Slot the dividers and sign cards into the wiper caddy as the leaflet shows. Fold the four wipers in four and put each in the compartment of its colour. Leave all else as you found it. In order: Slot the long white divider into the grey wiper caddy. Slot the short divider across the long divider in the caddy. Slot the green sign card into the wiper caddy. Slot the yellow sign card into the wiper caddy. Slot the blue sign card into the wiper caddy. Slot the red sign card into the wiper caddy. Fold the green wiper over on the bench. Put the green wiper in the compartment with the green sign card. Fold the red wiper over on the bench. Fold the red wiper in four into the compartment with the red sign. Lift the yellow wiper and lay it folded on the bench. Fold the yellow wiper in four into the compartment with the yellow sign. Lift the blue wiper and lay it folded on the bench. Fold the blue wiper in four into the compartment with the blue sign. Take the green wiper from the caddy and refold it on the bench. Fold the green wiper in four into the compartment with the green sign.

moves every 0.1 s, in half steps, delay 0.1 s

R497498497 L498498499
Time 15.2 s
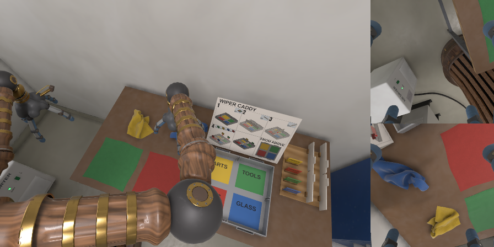C562 R499713351500600500400500497195t500390679i609500679m500609679r391500679e507602255 L336717370500600500600500503196t500610679i610500679m500390679r390500679e352654267

B500499500
B499497499
B499494498
B498491498
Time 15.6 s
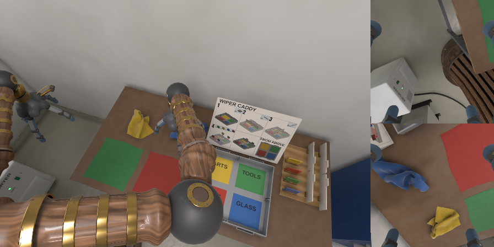C562 R500713351500600500400500497195t500390679i609500679m500609679r391500679e509602254 L338717370500600500600500503196t500610679i610500679m500390679r390500679e353654267

L501498496 B498489497
R500498498 B497486496
B497483496
B496480495
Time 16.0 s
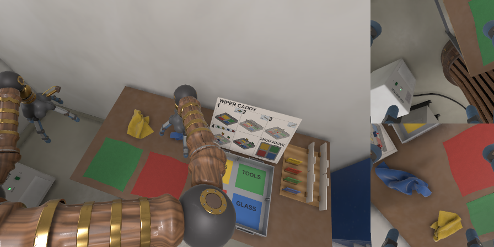C562 R508713348500600500400500498195t500390679i609500679m500609679r391500679e515602251 L346717369500600500600500502196t500610679i610500679m500390679r390500679e360654265

B495477494
B495475493
B495473493
B494470492
